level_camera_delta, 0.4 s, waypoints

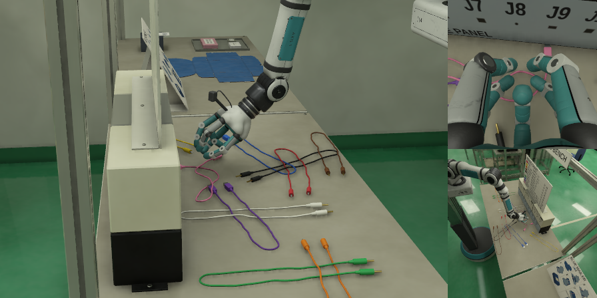R -49 646 1724, -72 67 -18, 39 60 70, 29, tips 0 -25 147, 23 -8 147, 12 17 146, 13 -17 93, -19 -7 147. Base. Camera 716, 0 35 94, 100 0 0

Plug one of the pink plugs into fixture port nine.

R475517550500502503501i500500500m500499500r500500500l500500500 B500500500
